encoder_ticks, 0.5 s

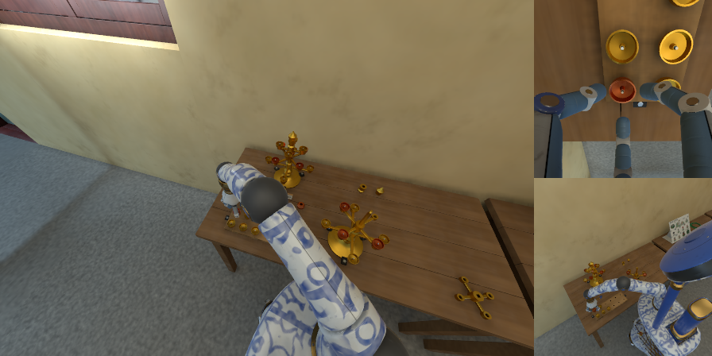R joints -66 61 -8 69 9 50 -103, 341 509 67, 0 -1 -100, -93 36 0, 44, tips 0 -30 146, 26 15 146, -26 15 146. Torso joints 545. Base. Camera 8 186 828, 57 28 -78, 44 -90 0
1302,2747,1958,2834,2148,2622,882,44,0,-30,146,26,15,146,-26,15,146,545,0,0,2048

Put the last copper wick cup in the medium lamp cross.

1307,2793,1967,2816,2146,2588,885,44,0,-29,146,26,15,146,-26,15,146,545,0,0,2048
